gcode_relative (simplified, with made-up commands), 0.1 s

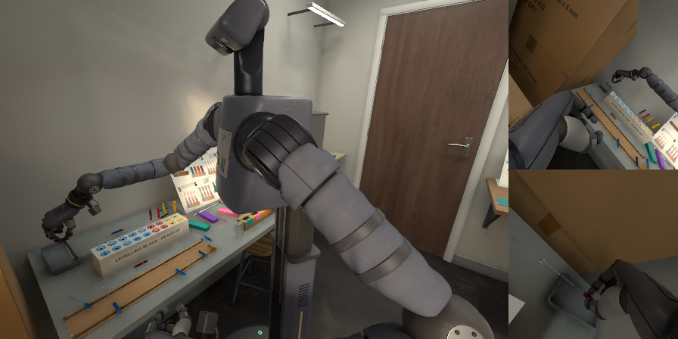R 625 -300 113, 15 -32 -94, 90 44 -1, 0, tips 15 37 124, 16 57 126, 6 44 72, -10 40 64, -21 40 58. L 280 162 151, -17 -96 -24, -99 16 5, 6, tips 15 -32 125, 15 -62 125, 7 -44 74, -10 -40 66, -21 -39 59. Base. Camera 253 577 603, -34 -88 -32, -94 35 1

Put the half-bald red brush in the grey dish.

T1 G91 G1 X12.7 Y-16.2 Z-8.9 A-0.2 B-0.3 C0.0 S0.0
T2 G91 G1 X0.0 Y0.0 Z0.0 A0.0 B0.0 C0.0 S6.8
